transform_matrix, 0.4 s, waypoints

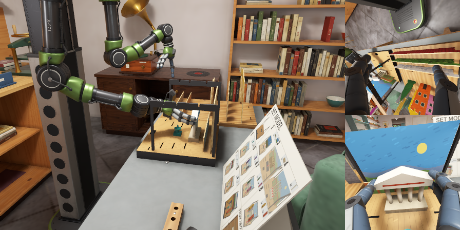R 540 -60 113, 97 -2 -22, -2 -100 0, 105, tips 0 -61 146, 12 62 147, -12 60 147. L 318 379 201, 0 -56 -83, 36 77 -53, 126, tips 0 75 146, 12 -74 147, -12 -75 147. Base. Camera 658 -1084 529, -19 91 -38, 98 20 0
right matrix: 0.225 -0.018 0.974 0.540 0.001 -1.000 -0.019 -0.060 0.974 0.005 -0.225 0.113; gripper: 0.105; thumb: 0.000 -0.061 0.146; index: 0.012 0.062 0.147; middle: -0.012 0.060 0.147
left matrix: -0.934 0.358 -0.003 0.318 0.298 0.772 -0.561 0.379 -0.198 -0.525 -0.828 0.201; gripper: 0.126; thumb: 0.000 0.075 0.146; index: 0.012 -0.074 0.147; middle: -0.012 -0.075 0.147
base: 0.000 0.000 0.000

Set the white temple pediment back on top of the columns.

right matrix: 0.221 -0.015 0.975 0.540 -0.003 -1.000 -0.015 -0.060 0.975 0.000 -0.221 0.110; gripper: 0.090; thumb: 0.000 -0.045 0.148; index: 0.012 0.047 0.149; middle: -0.012 0.051 0.148
left matrix: -0.934 0.358 -0.003 0.318 0.298 0.772 -0.561 0.379 -0.199 -0.525 -0.828 0.201; middle: -0.012 -0.074 0.147
